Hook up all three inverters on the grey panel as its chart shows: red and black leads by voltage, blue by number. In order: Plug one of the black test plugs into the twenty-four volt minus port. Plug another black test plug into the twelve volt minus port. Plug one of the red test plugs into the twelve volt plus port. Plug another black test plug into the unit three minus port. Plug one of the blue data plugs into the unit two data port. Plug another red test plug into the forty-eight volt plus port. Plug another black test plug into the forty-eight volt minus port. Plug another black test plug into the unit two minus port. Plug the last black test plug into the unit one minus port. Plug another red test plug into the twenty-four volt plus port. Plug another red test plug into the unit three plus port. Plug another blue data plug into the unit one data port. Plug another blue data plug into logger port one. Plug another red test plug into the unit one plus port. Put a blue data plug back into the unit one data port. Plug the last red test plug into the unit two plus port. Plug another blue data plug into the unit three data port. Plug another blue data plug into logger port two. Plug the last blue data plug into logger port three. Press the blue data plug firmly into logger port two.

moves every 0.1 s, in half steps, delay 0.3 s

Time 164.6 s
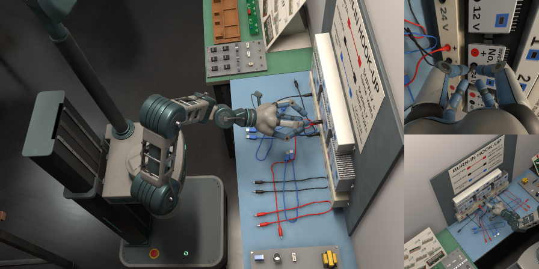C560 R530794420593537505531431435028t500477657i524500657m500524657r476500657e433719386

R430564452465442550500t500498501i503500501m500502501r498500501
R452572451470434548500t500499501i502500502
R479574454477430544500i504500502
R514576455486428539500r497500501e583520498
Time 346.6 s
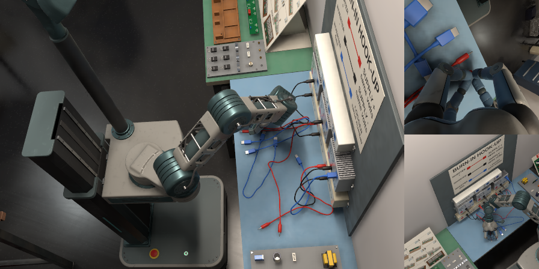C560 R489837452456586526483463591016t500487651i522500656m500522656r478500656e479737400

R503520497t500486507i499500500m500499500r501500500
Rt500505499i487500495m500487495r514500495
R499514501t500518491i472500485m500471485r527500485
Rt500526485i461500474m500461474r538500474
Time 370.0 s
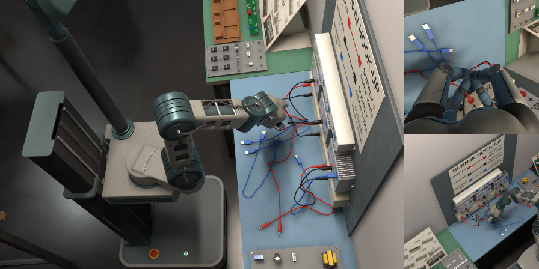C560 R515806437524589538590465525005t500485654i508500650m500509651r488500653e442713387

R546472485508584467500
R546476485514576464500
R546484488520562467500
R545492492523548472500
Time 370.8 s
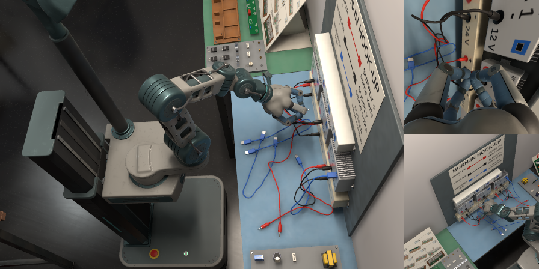C560 R536797431572570498550446432005t500485654i508500650m500509651r488500653e440713401

Rt500519489i478500484m500477483r527500480
Rt500514493i485500491m500484490r520500487
Rt500508496i492500496m500491495r513500493
Ri493500496m500492495r512500493
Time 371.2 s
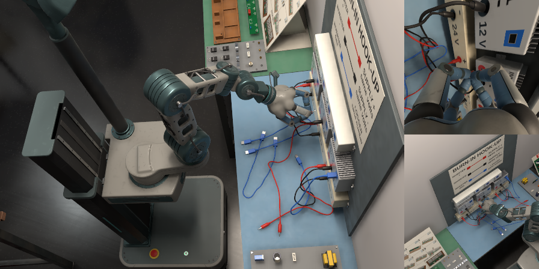C560 R538797430574567497544448427005t500485654i508500650m500509651r488500653e441712403

Rt500508496i492500495m500491495
hold
hold
R509498502500504508500
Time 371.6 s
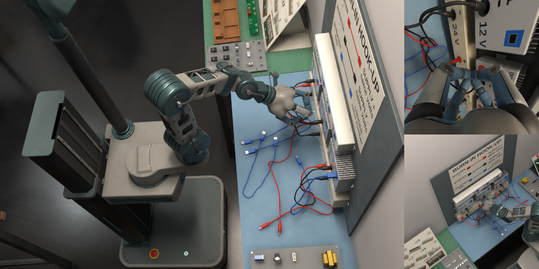C560 R538797430574567497544448427006t500485654i509500651m500510652r487500653e441712403

R516496504501508514500
R517498502501508514500
R513498501500504508500
R508498500
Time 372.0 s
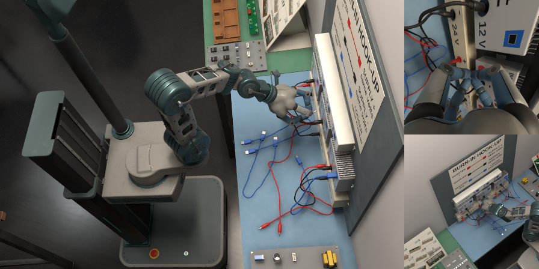C560 R540797431570571495545450426006t500485654i510500651m500510652r487500653e443712404

R507498498500500503500
R506496500502500513500
R507492501503500524500
R508490500503500530500t500509495i489500493m500488493r515500491
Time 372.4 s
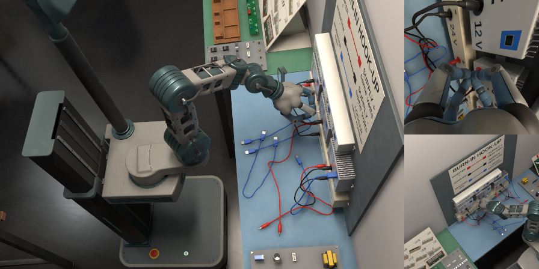C560 R542797431567574494546452425005t500486654i510500651m500510652r487500653e445713406

R508488500503500527500t500512494i485500491m500484490r519500488
R507486501502500515500t500515491i481500487m500480486r523500484
R506486503500500506500t500518489i477500484m500477483r527500481
R504492501t500521487i474500480m500473479r531500477
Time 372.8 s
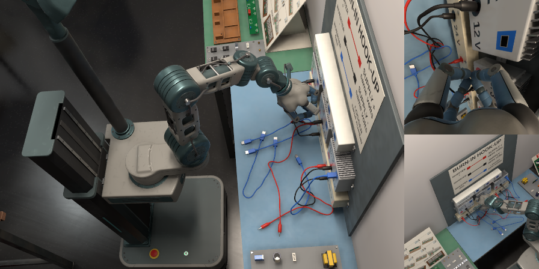C560 R542795431552585495554463424005t500486654i509500651m500510652r487500653e449713406

R504498498t500523485i471500477m500470476r534500473
hold
R506500500i472500477
R506500503500500494500
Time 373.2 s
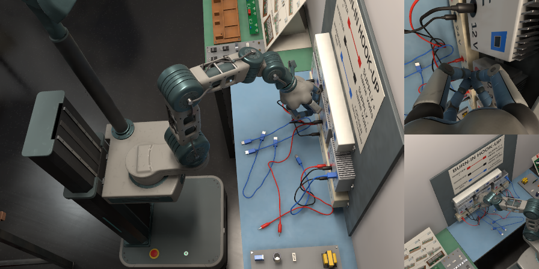C560 R543794431549587495555465424004t500485654i508500651m500509651r487500653e450713406

R506498503501500490500
R503498503499500489500
R501498501499500489500
R503496500499500489500
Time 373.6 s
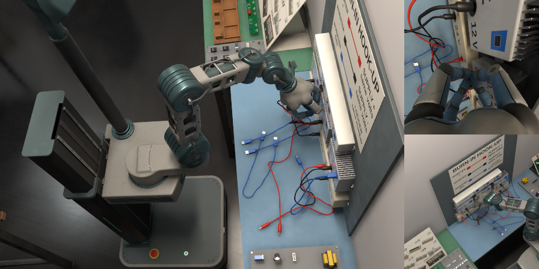C560 R543794431552585495554463424004t500485654i508500651m500509652r487500654e449713406

R504496501499500489500
R504498501
hold
hold
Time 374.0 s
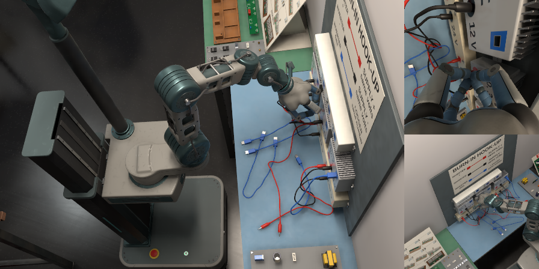C560 R543794431557582495551459424004t500485654i508500651m500509652r487500654e447713406

R506498500
R508498500
hold
R510496501m500471476r533500473
Rt500516490i481500486m500480485r525500482
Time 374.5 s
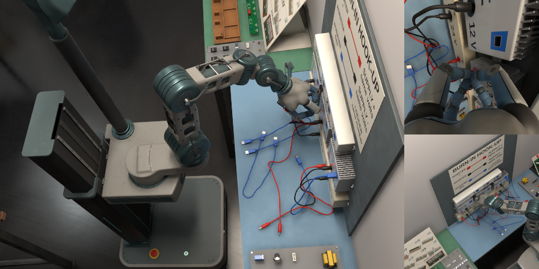C560 R543794431558581494551459424004t500485654i508500651m500509652r487500654e448713406

Rt500503499i499500500m500498499r506500497
Rt500493503i514500506m500513505r491500503
R506498500t500491504i515500506m500514506r488500504
Rt500490504r487500505
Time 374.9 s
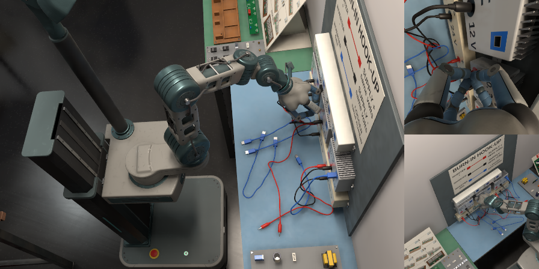C560 R544794431558581494551459424005t500485654i508500651m500509652r487500654e448713406

Rt500492502i513500505r492500503
R504500501t500498500i513500505m500507503r498500501
R501502501501500496500t500501499i515500505m500508502r501500499
R492506500500496476500i517500506m500509503
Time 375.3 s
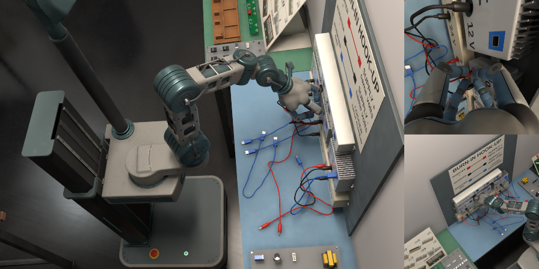C560 R544794431559581495550458424023t500476658i515500654m500518656r476500658e447713406

R483512501499492456500i517500506m500509503e468498482
R482512502499492456500t500501500i516500505e480500487
R486510501500494470500i512500503m500499500e496500496
R490508499499496477500i507500502m500497499e504500504
